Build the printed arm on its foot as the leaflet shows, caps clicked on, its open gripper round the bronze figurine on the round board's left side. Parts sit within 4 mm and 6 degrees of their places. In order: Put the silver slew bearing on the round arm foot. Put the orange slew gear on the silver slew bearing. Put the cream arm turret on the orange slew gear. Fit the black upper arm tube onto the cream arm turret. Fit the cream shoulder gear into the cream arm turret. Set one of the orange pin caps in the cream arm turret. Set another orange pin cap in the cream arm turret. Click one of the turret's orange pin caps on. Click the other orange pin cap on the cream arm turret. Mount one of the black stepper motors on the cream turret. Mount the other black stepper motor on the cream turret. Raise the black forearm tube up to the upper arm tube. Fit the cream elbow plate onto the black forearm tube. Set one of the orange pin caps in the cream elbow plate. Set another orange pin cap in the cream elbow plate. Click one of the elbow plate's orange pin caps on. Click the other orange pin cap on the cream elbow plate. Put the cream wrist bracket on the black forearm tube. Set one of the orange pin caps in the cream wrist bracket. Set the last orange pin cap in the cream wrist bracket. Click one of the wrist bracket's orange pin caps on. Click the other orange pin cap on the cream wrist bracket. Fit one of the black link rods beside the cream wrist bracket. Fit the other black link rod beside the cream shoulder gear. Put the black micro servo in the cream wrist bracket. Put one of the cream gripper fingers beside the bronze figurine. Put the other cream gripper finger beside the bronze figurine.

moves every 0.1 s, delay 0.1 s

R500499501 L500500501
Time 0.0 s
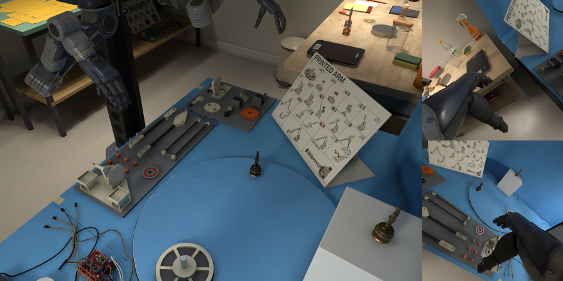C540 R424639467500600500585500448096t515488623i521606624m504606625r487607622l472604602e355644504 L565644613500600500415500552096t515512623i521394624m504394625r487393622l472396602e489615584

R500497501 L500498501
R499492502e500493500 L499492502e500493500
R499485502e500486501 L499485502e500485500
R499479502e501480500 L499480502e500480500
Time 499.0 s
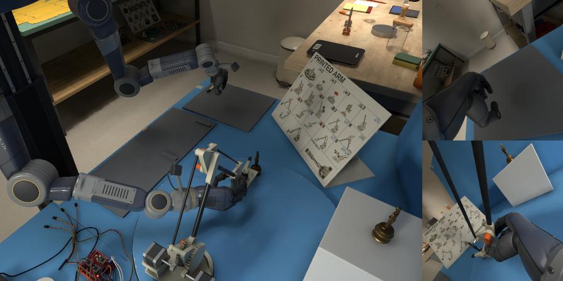C540 R516674414552519583585498447028t515526624i521569625m504569625r487564621l472566610e391647387 L510683546501600498469499405011t518471607i518435608m507456574r490460566l478461560e425653518

L495502533501482501500
L495502533501482501500
L495503533500481500500
L496502532500481500500
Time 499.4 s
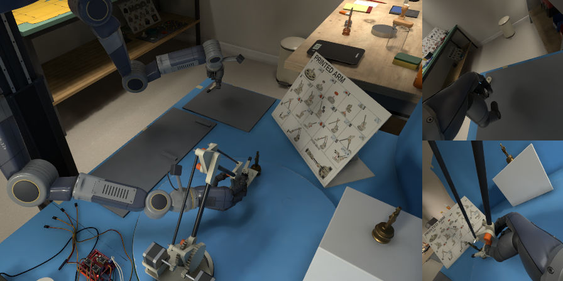C540 R516674414552519583585498447028t515526624i521569625m504569625r487564621l472566610e391647387 L508685563501600499501499400011t518471607i518435608m507456574r490460566l478461560e432650522

L495502532501482501500
L495502533501482501500
L495503532501482500500e517487516
L496505529501483500500
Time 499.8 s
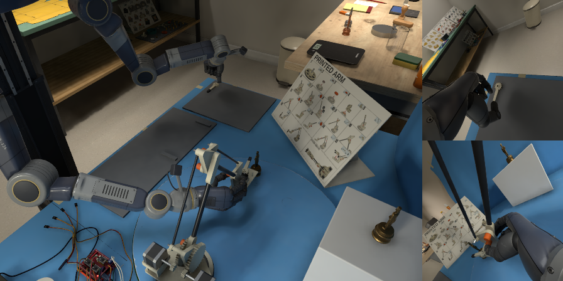C540 R516674414552519583585498447028t515526624i521569625m504569625r487564621l472566610e391647387 L507686576500600500526500403011t518471607i518435608m507456574r490460566l478461560e439645528

L496507525500486500500
L497508518500490500500
L497509511500493500500
L498508505
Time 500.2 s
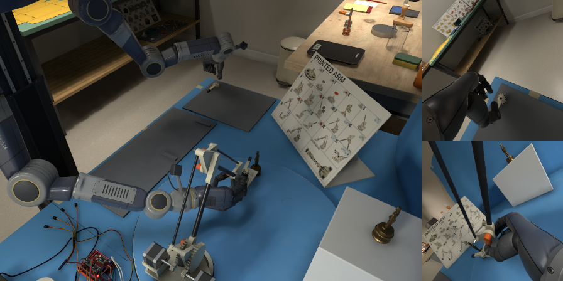C540 R516674414552519583585498447028t515526624i521569625m504569625r487564621l472566610e391647387 L506691587500600499545500411011t518471607i518435608m507456574r490460566l478461560e445640532

L499505501
L499501500501500500500
hold
L499499499
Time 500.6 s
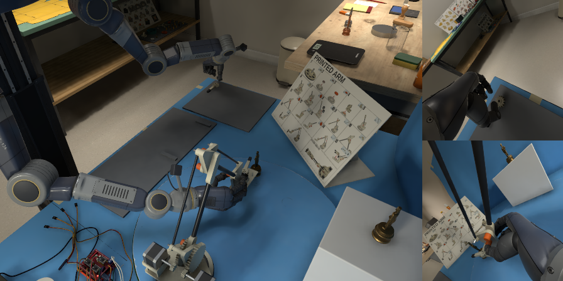C540 R516674414552519583585498447028t515526624i521569625m504569625r487564621l472566610e391647387 L505692587500600500546500411011t518471607i518435608m507456574r490460566l478461560e445640532

hold
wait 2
L499498499
hold
hold
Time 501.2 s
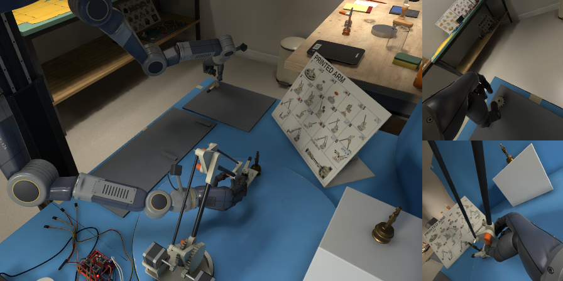C540 R516674414552519583585498447028t515526624i521569625m504569625r487564621l472566610e391647387 L506692587499600500546500411011t518471607i518435608m507456574r490460566l478461560e445640532

L499499500
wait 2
L498502499
L498506499
L498511499
L498514499
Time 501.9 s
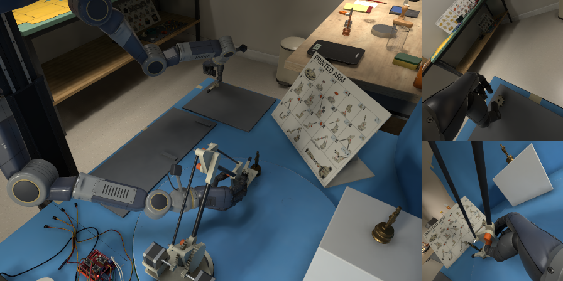C540 R516674414552519583585498447028t515526624i521569625m504569625r487564621l472566610e391647387 L505694587500600500546500411011t518471607i518435608m507456574r490460566l478461560e445640531

L498513499500500499500
L498510500
L499506500
L499503500
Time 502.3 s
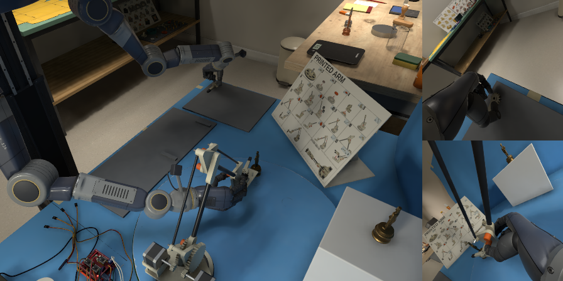C540 R516674414552519583585498447028t515526624i521569625m504569625r487564621l472566610e391647387 L505700587500600500546500411011t518471607i518435608m507456574r490460566l478461560e445641531

L499501500
hold
hold
Lt500495500i500505500
hold
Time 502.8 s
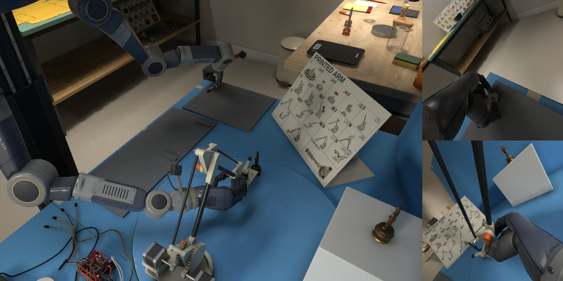C540 R516674414552519583585498447028t515526624i521569625m504569625r487564621l472566610e391647387 L505700587500600500546500411009t518471607i518436608m507456574r490460566l478461560e445641531

Li500505500
Lt500498500i501505500
Li501505501
Lt500498500
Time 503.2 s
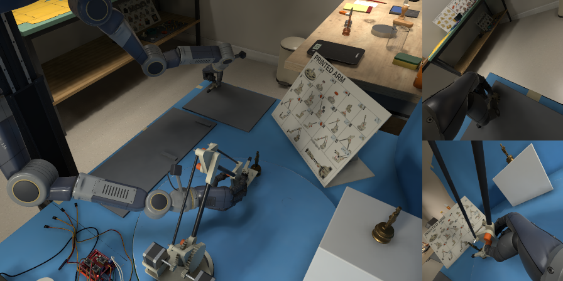C540 R516674414552519583585498447028t515526624i521569625m504569625r487564621l472566610e391647387 L505700587500600500546500411002t518466607i519442608m507456574r490460566l478461560e445641531

Lt500501499i500501499
Lt500498498i500502498m500500499r500500498l500500499
L499500499m500500497r500500497l501500498
L499497499t500496498i500503499l501500497
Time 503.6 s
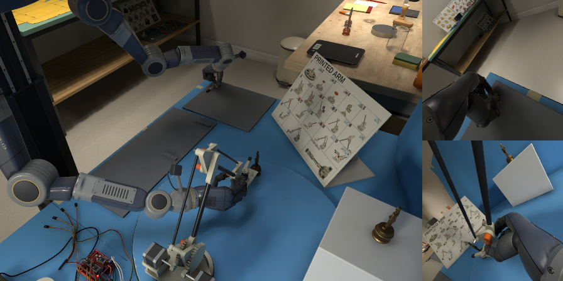C540 R516674414552519583585498447028t515526624i521569625m504569625r487564621l472566610e391647387 L505700587500600500546500411002t518467606i519443607m507456573r490460565l479461559e445641531

L499493500t501496498i501504498m500500497r500500497
L499487500t501495498i501505498m500500497r500500497l501500497
L499483500t501494497i501506497m500500497r500500497
L498482500i501507497m500500497r500500497l501499498
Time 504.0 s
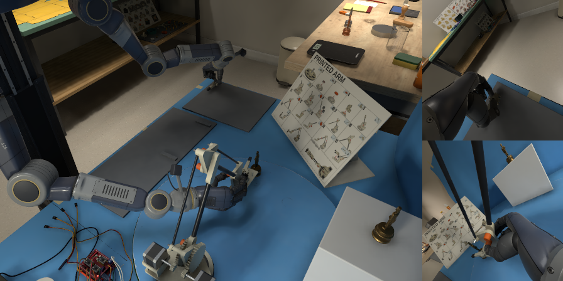C540 R516674414552519583585498447028t515526624i521569625m504569625r487564621l472566610e391647387 L505696587500600500546500411002t518466606i519443608m507456569r490460561l479461555e445641531

Rm500496499 L498484500m500500497r500500497l500499498
L499488499m500500497l500499498
L499492499
Lt500493497m500500497r500499498l500499498
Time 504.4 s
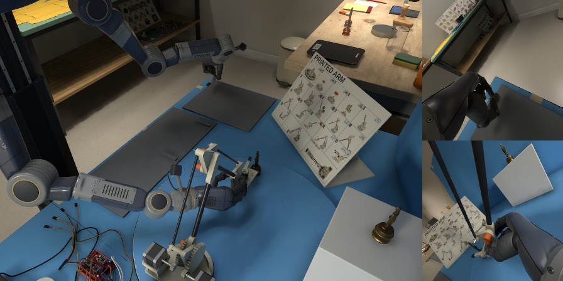C540 R516674414552519583585498447028t515526624i521569625m504569625r487564621l472566610e391647387 L505691587500600500546500411002t518466607i518443608m507456566r490460559l479460553e444641531

hold
hold
L500499499m500499499r499499499l500499499
L504498496500503500500
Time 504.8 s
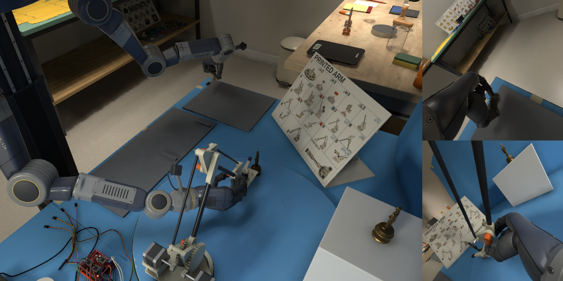C540 R516674414552519583585498447028t515526624i521569625m504569625r487564621l472566610e391647387 L505691587500600500546500411002t517466607i518443608m507456563r490459557l479459551e445641531

L512497490500508500500e502498501
L521497482500513500500r500498499e502498501
L529496474500519499500e504499498
L536494465500525499500e504500496
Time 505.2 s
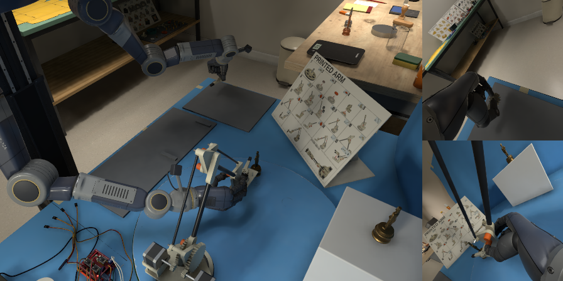C540 R516674414552519583585498447028t515526624i521569625m504569625r487564621l472566610e391647387 L514690579500600500527500404002t517466607i518443608m507455563r490457556l478458551e445640531

L542492455500531500500e504499496
L546490443500538500500e505499497
L549486430500545499500e504498498
L546484420500549499500e505497499
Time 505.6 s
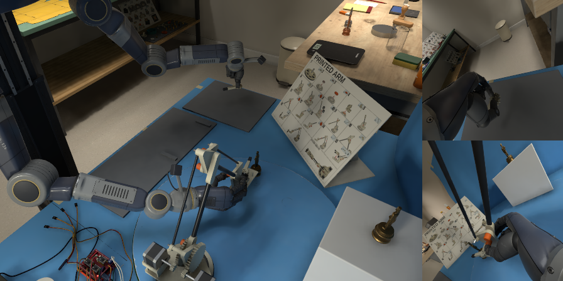C540 R516674414552519583585498447028t515526624i521569625m504569625r487564621l472566610e391647387 L535686554500600500471500404002t517466607i518443608m507455563r490457556l478458551e447640530

L540482414500552499500e506496500
L531482411499552499500e507494502
L522482411499552498500e510492503
L514481413499550498500e512489503
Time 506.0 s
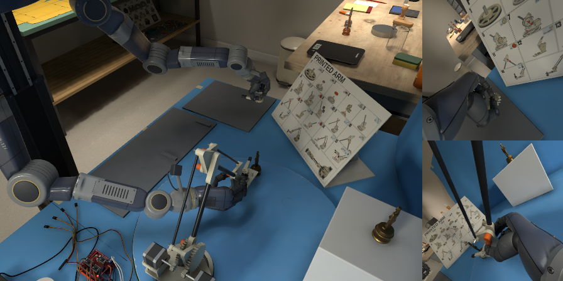C540 R516674414552519583585498447028t515526624i521569625m504569625r487564621l472566610e391648387 L550678511501600500407501462002t517466607i518443608m507455563r490457556l478458551e451637530

L506481416499548499500e516487501
L500482420498546499500e518485500
L494484426498543499500e520483499
L490485432498539499500e521482496
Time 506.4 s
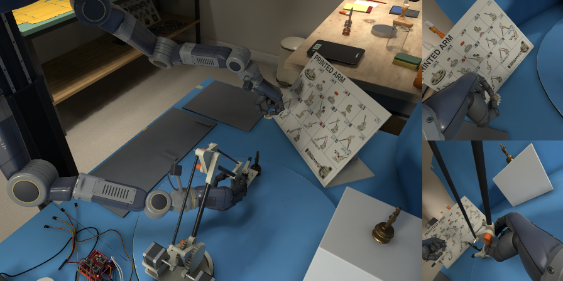C540 R516674414552519583585498447028t515526624i521569625m504569625r487564621l472566610e391647387 L550671480501600499402502522002t517466607i518443608m507455563r490457556l478458551e459631530

L487486438498536500500e521482493
L485487444499533500500e521481491
L483488449499531500500e520481489
L483489453498528500500e518482487
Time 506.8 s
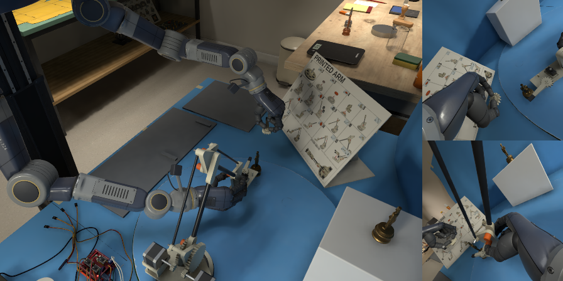C540 R516674414552519583585498447028t515526624i521569625m504569625r487564621l472566610e391648387 L543666452500600497430502571002t517466607i518443608m507455563r490457556l478458551e468623527

L483490458498525500500e517482486
L483491463499522500500e515484485
L484492469499519500500e513486485
L485493474499516500500e511488486
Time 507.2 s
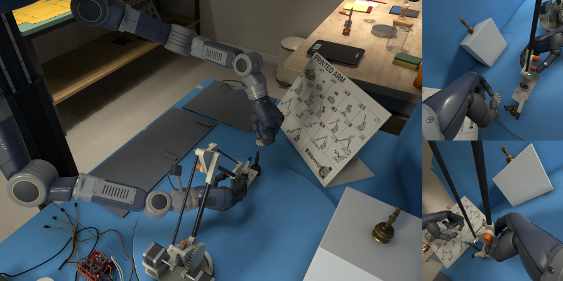C540 R516674414552519583585498447028t515526624i521569625m504569625r487564621l472566610e391648387 L536663436499600496456503590002t517466607i518443608m507455563r490457556l478458551e474615521

L487494479499513500500e509489488
L489496484499509500500e507492489
L493497489499506500500e504495492
L496498494
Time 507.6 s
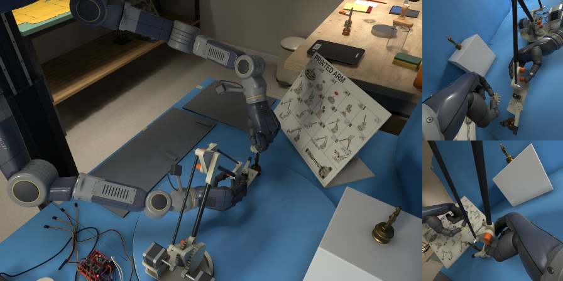C540 R516674414552519583585498447028t515526624i521569625m504569625r487564621l472566610e391647387 L532661430499600496468504595002t517466607i518443608m507455563r490457556l478458551e477612517

L498499499500501500500
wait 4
L498499500
hold
hold
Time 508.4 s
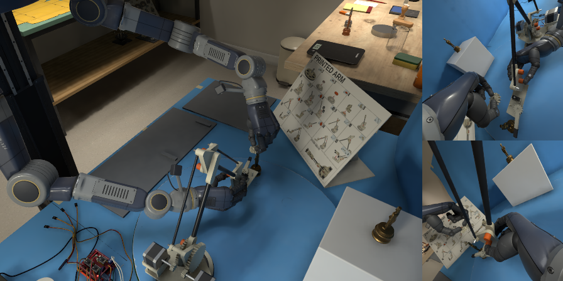C540 R516674414552519583585498447028t515526624i521569625m504569625r487564621l472566610e391647387 L532661430499600496469504595002t517466607i518443608m507455563r490457556l478458551e477612517

L498504501
L498510500
L499517500
L499522499
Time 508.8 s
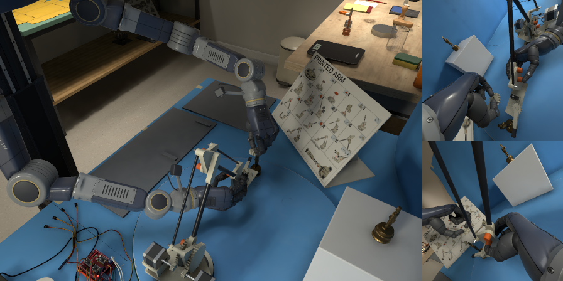C540 R516674414552519583585498447028t515526624i521569625m504569625r487564621l472566610e391647387 L532666430498600496469504595002t517466607i518443608m507455563r490457556l478458551e476614516

L499527499
L498528499
L498524499
L498518499
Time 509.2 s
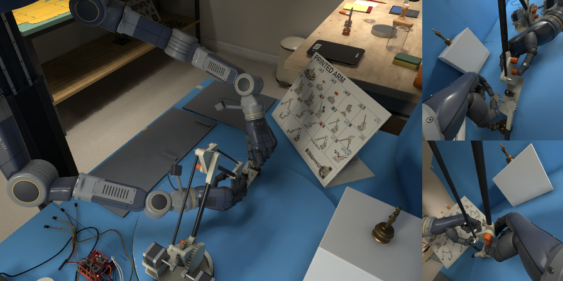C540 R516674414552519583585498447028t515526624i521569625m504569625r487564621l472566610e391647387 L532678430498600496469503595002t517466607i518443608m507455563r490457556l478458551e474619513

L499510500e501501495
L499505500
L499502500
L498500500
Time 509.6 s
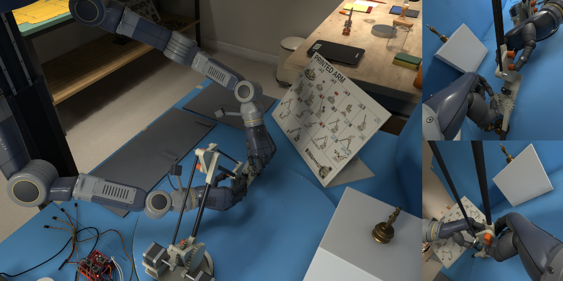C540 R516674414552519583585498447028t515526624i521569625m504569625r487564621l472566610e391647387 L532682429498600496469504595002t517466607i518443608m507455563r490457556l478458551e473620512

hold
hold
L499502499501497498500
L499504498502495496500
L498503499
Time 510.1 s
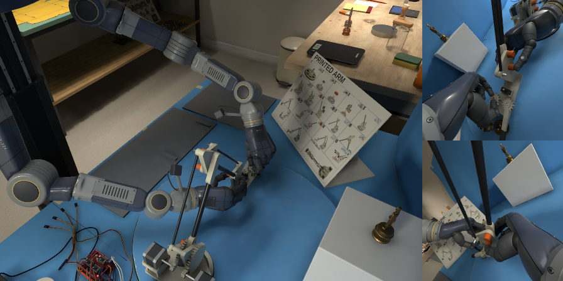C540 R516674414552519583585498447028t515526624i521569625m504569625r487564621l472566610e391647387 L532683429501600497465503594002t517466607i518443608m507455563r490457556l478458551e473620513

L499502500
L499502500
L499502499
L499504500
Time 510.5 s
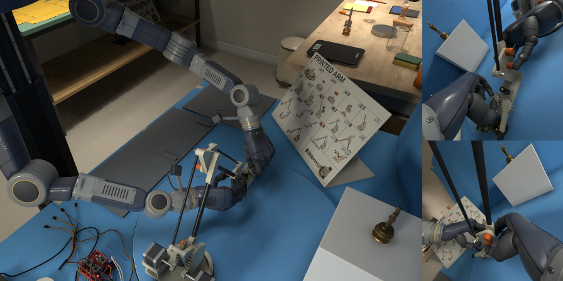C540 R516674414552519583585498447028t515526624i521569625m504569625r487564621l472566610e391647387 L532684429502600497465503594002t517466607i518443608m507455563r490457556l478458551e473621512

L498504500
L498502500
hold
L499500500
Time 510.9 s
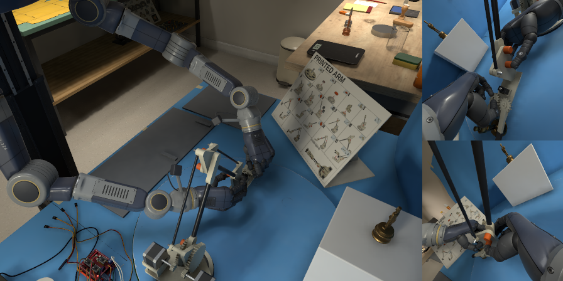C540 R516674414552519583585498447028t515526624i521569625m504569625r487564621l472566610e391647387 L532685429502600497465503594002t517466607i518443608m507455563r490457556l478458551e472621512

Rm500495498
hold
L498500500500499499500
L498501500
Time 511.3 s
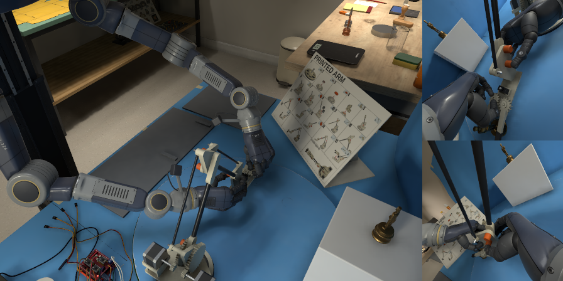C540 R516674414552519583585498447027t515526624i521569625m504569625r487564621l472566610e391647387 L532686429502600497465503593002t517466607i518443608m507455563r490457556l478458551e472621512

Rm501496499 L499503500500500499500
L499504500500500498500
L499504499500499498500
Rm500495499 L499502500
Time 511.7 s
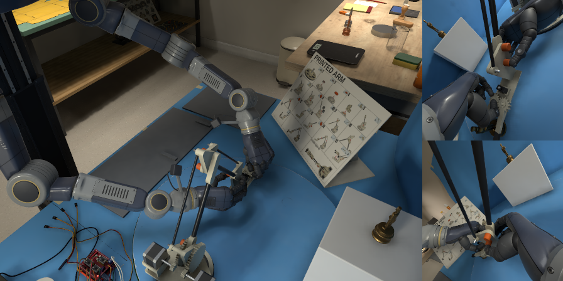C540 R516674414552519583585498447028t515526624i521569625m504569625r487564621l472566610e391647387 L532687429504600497464504593002t517466607i518443608m507455563r490457556l478458551e472622512

L499501500500500499500
hold
hold
Lt501495498i501505498
Lt500498499i500502499
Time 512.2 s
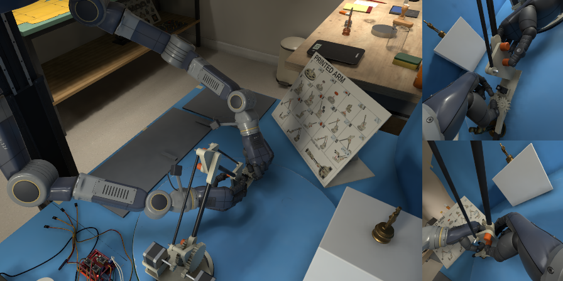C540 R516674414552519583585498447028t515526624i521569625m504569626r487564621l472566610e391647387 L532688429505600497464504593002t517467607i518443608m507455563r490457556l478458551e471623512

Lt500501500i500499500
Lt500502500i500498500
Lt500504501i499496500
Lt500504500i499495500
Lt500504501i499495501
Lt500503500
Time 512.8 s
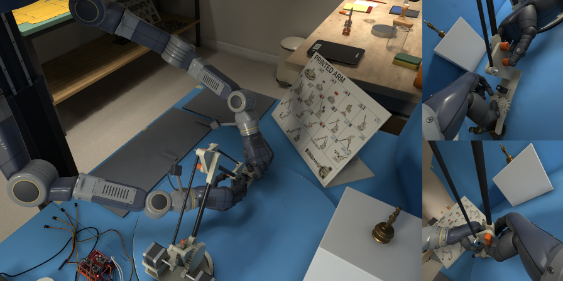C540 R516674414552519583585498447028t515526624i521569625m504569626r487564621l472566610e391647387 L532688429505600497464505593007t517470606i518440607m507455563r490457556l478458551e471623512

Lt500503500i500497501
L498497501
L498493501t500501500
L498485500t500498500
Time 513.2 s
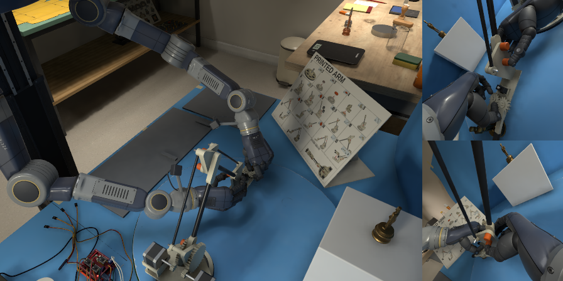C540 R516674414552519583585498447028t515526624i521569625m504569626r487564621l472566610e391647387 L532687429505600497464504593012t517473606i518437608m507455563r490457556l478458551e472622513

L497478500t500497500m500501503r500501502l500501501
L497477501t500497500m500501507r500503503l500502505e506489506
L498481501m500502507r500502506l500501504
L498488500m499501507r500501504l501502504
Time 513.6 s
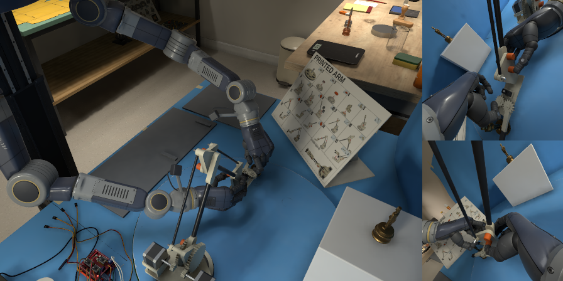C540 R516674414552519583585498447028t515526624i521569625m504569626r487564621l472566610e391647387 L531677429506600497464505593008t517470607i518436608m507457570r490460560l478460555e473619516

L498496500m499500505l501501504
Li500501500r500500502l501501504
Lr500500502
Rt501511497i500492498m500496498 Lr500500502
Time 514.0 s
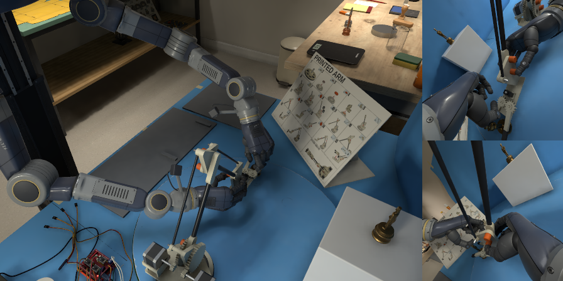C540 R516674414552519583585498447028t515526624i521569625m504569626r487564621l472566610e391647387 L531677429505600497464504593008t517469607i518437608m506457573r490459563l479461559e473618516

Rt500504499i500497499m500499499 Lm500500501r500500502l500500501
Rt500499500i500501500m500501500r500501500l500501500 Lr500500502
Rt500498500i500502500m500503500r500503500l500503500 Lr500500502
Rt500497500i500503500m500504500r500504500l500504500
Rt500496500i500504500m500504500r500505500l500505500
Rt500491500i500508500m500507500r500512500l500513500
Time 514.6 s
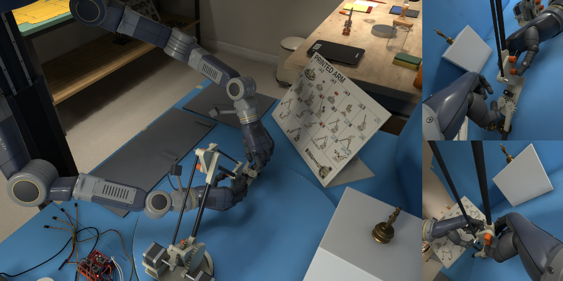C540 R516674414552519583585498447035t515523624i521573625m504573625r487568621l472570610e391647387 L531677429505600497464504593007t517469607i518437608m506457574r490459566l479461559e473618516

Ri500506500r500512500
hold
hold
hold
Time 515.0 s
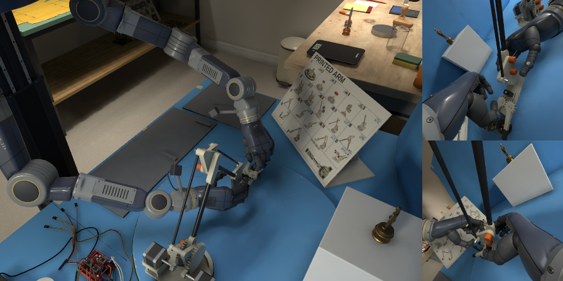C540 R516674414552519583585498447048t515515624i521579625m504578625r487579621l472581610e391647387 L531677429505600497464504593007t517469607i518437608m506457574r490459566l479461559e473618516

R497498497
R494497493
R490496486e492499487
R486494479500499501500e489499484
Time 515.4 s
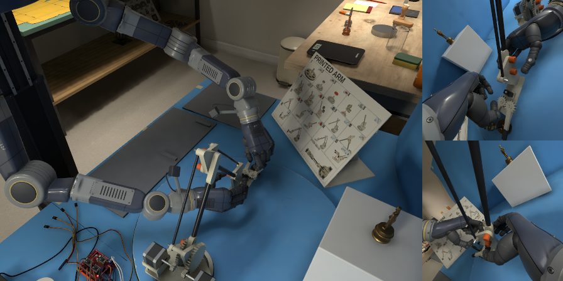C540 R514673411552519583585498447049t515515624i521579625m504578625r487579621l472581610e389647384 L531677429505600497464505593007t517469607i518437608m506457574r490459566l479461559e473619516

R486494478e488500488
R488496483500500500500e491500492
R492497491
hold
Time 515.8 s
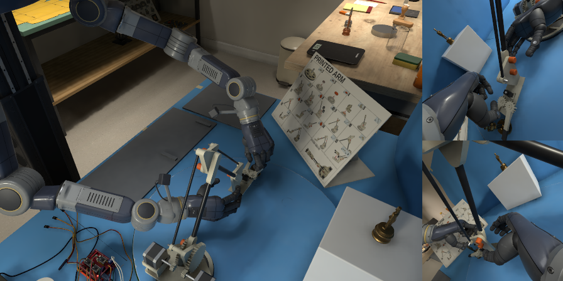C540 R509671403552520583585499447049t515515624i521579625m504578625r487579621l472581610e384648380 L531677429505600497464504593007t517469607i518437608m506457574r490459566l479461559e473619516

hold
hold
R495497498499500500500 L497496504500499500500
R489495496498500501500 L494492508500498500500
R481492494497500501500 L490488514500497500500
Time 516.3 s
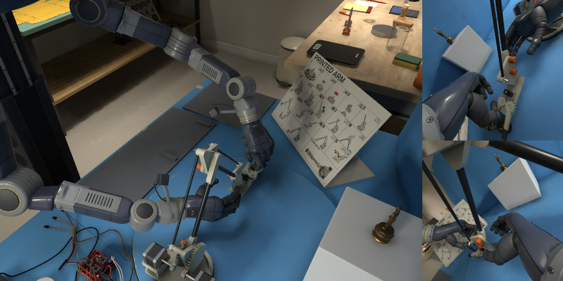C540 R508671402552521583585499447049t515515624i521579625m504578625r487579621l472581610e381648379 L531676430505600497463505593008t517469607i518437608m506457574r490459566l479461559e473619519

R473488492496499502500 L487484520500495500500
R466485489496499503500 L484479527500493501500
R461483487495499503500 L482476531500493501500e489495532
R458482486494499503500e461495488 L481475532501492501500
